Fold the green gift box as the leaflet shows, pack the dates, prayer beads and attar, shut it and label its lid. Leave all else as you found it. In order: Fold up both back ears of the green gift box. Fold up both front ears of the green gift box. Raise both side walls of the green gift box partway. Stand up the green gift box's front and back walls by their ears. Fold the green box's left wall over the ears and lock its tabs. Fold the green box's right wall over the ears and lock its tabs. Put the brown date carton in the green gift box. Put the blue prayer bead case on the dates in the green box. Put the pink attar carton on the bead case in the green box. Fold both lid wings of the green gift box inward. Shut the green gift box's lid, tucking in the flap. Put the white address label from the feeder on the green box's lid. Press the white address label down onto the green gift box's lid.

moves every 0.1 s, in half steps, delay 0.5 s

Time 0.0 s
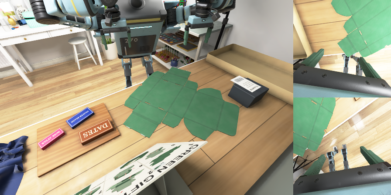C544 R459575423500600500402500480110e382532429 L563575434500600500402500480110e612538489

hold
B501498502
B503494509
B505489518
B508483527
B510477534
B512473541
B514470546
B516468551
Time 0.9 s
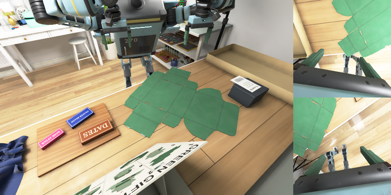C544 R460575421500600500403500477110e383532424 L563575435500600500403500477110e611538491

B517466553
B517466554
B517466553
B516468551
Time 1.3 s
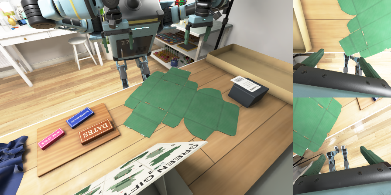C544 R462575414500600500405500467110e385532412 L564575438500600500406500467110e607538498

B515470547
B513473542
B511477536
B508482529
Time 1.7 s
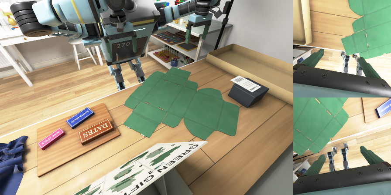C544 R468575403500600500412500452110e393532389 L565575443500600500412500452110e598538509

B506487521
B503492512
hold
hold
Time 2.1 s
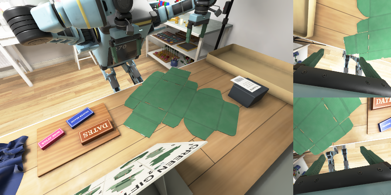C544 R475575394500600500420500441110e403532369 L565575447500600500420500440110e588538518

hold
hold
hold
hold
